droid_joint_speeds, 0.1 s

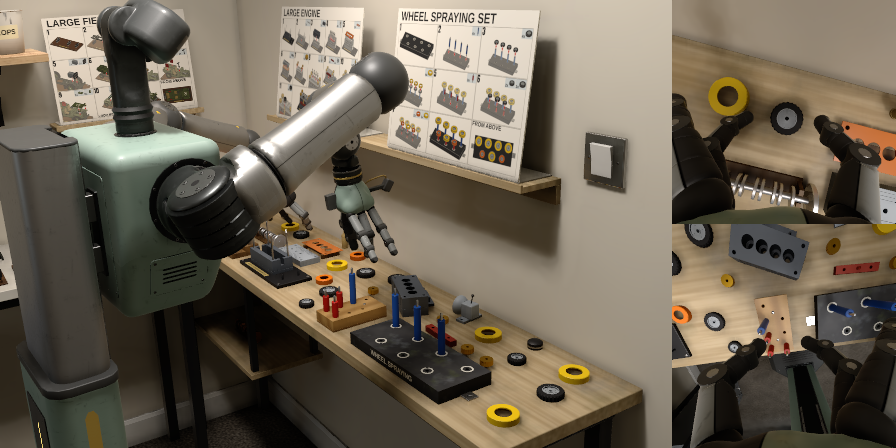R joints 117 2 -110 94 -72 19 -83, 517 33 169, 12 -4 -99, -13 -99 3, 40, tips 0 -30 145, 23 102 129, 0 28 146, -23 102 129. L joints 98 55 -131 55 -33 14 -160, 709 612 44, 51 7 -86, 12 -99 -1, 71, tips 0 45 145, 23 -102 129, 0 -44 147, -23 -102 129. Torso joints 683. Base. Camera -371 -1229 718, 52 80 -31, 83 -56 -5

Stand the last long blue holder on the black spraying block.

[-0.17, -0.27, -0.07, -0.25, 0.08, -0.08, 0.05, 0.68, 0.000, 0.000, 0.000, 0.000, 0.000, 0.000, 0.000, 0.000, 0.000, 0.000, 0.000, 0.000, 0.02, 0.01, 0.00, 0.03, -0.01, -0.02, 0.00, 0.43, 0.000, 0.000, 0.000, 0.000, 0.000, 0.000, 0.000, 0.000, 0.000, 0.000, 0.000, 0.000, 0.000, 0.000, 0.000, 0.00]
